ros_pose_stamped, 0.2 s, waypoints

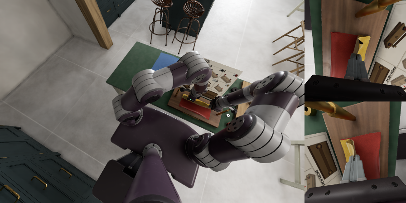R 411 -265 122, 17 0 -99, -99 -1 -17, 2. L 408 -95 122, 17 0 -98, 98 1 17, 2. Base. Camera -7 23 855, 32 16 -93, 45 -89 0
right_pose: {position: {x: 0.4109, y: -0.2652, z: 0.1217}, orientation: {x: -0.708, y: 0.701, z: -0.058, w: 0.060}}
right_gripper: {position: 0.0018}
left_pose: {position: {x: 0.4084, y: -0.0946, z: 0.1222}, orientation: {x: 0.701, y: 0.708, z: 0.061, w: 0.062}}
left_gripper: {position: 0.0018}
base: {forward: 0.0000, left: 0.0000, turn_left: 0.000}

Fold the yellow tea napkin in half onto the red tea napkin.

right_pose: {position: {x: 0.3976, y: -0.2654, z: 0.1095}, orientation: {x: -0.708, y: 0.701, z: -0.056, w: 0.059}}
right_gripper: {position: 0.0000}
left_pose: {position: {x: 0.3960, y: -0.0942, z: 0.1106}, orientation: {x: 0.701, y: 0.708, z: 0.061, w: 0.058}}
left_gripper: {position: 0.0000}
base: {forward: 0.0000, left: 0.0001, turn_left: 0.000}
